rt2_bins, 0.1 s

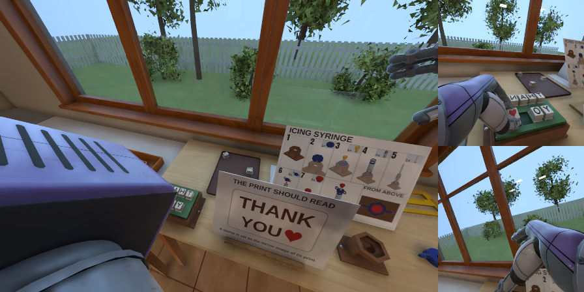R 428 -34 492, -11 85 -52, 89 32 33, 96, tips 15 -12 123, 21 106 124, 4 106 125, -13 107 122. L 180 398 83, 35 -57 -74, -92 -37 -15, 9, tips 15 -29 124, 15 -61 125, 7 -44 63, -10 -42 56. Base. Camera 99 52 560, 60 46 -65, 61 -79 0

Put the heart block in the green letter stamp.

0 128 128 128 128 128 128 0 128 128 128 128 128 128 128 128 128 128 128 128 127 128 127 130 131 128 255 128 128 128 128 128 128 128 128 128 128 128 128 128 128 128
